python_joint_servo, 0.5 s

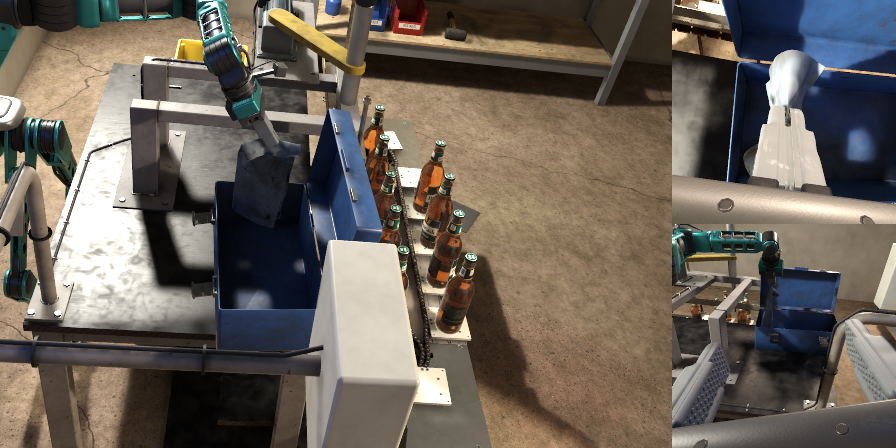R joints 35 9 3 123 -78 93 -37, 350 -58 459, -8 99 -7, 96 9 26, 94. L joints 87 111 -84 102 61 -88 -99, 248 690 287, 1 52 -86, 100 0 0, 2. Torso joints 140. Camera 1567 627 1177, -76 13 -64, 6 99 14
right.servo_j([0.610, 0.151, 0.055, 2.149, -1.368, 1.627, -0.648])
right.gripper.move(0.094)
left.servo_j([1.523, 1.938, -1.468, 1.779, 1.064, -1.531, -1.734])
left.gripper.move(0.002)
torso.move(0.140)

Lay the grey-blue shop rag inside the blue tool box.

right.servo_j([0.604, 0.151, 0.055, 2.150, -1.369, 1.628, -0.653])
left.servo_j([1.491, 1.910, -1.535, 1.749, 1.058, -1.453, -1.683])
left.gripper.move(0.000)
